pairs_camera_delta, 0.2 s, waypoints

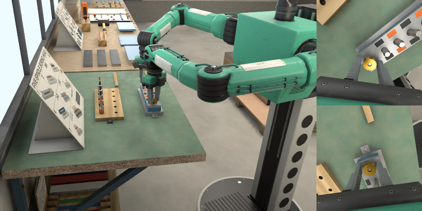R -60 -124 1567, -3 89 46, 100 3 1, 36. L -20 -26 1378, -4 89 45, 61 -33 72, 36. Base. Camera 675, 4 -89 -46

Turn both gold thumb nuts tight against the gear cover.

R: position x=+1 y=+1 z=+1 rotation rx=+0.7 ry=-23.7 rz=-12.4 grip=-1 | L: position x=+1 y=+1 z=+0 rotation rx=+1.3 ry=-24.1 rz=-12.0 | base forward=+0 left=+0 turn_left=+0.0
